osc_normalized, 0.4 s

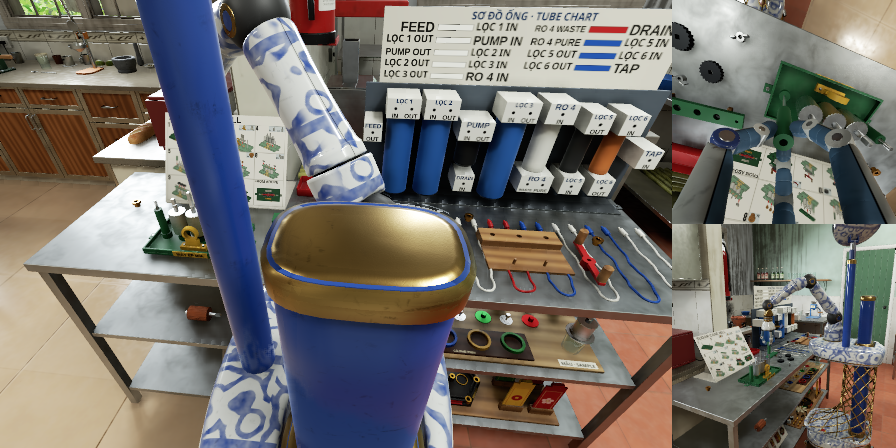R 403 375 193, 0 -1 -100, 18 98 -1, 16, tips 0 -17 146, 14 8 146, -13 7 146. Base. Camera -346 3 649, 80 8 -59, 10 -99 0

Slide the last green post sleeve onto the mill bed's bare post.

[0.000, 0.001, -0.044, 0.000, 0.000, 0.000, 0.98, 0.000, 0.000, 0.000, 0.000, 0.000, 0.000, 0.000, 0.000, 0.000, 0.000, 0.000, 0.000]
